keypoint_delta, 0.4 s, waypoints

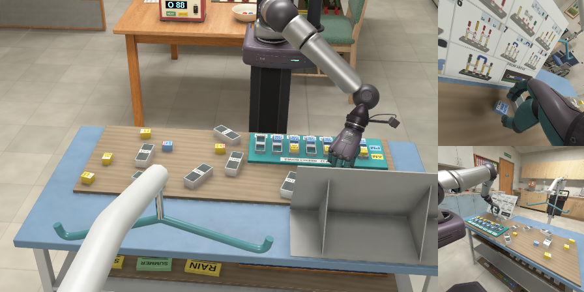R 373 961 1301, 0 100 1, -57 1 -82, 38, tips 15 20 124, 24 74 126, 7 74 125, -10 40 66, -21 39 59. Base. Camera 1037, 0 55 83, 100 0 0

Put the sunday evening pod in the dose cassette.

R498521495501501504499500495t500499500i500500500l500500500 B500500500
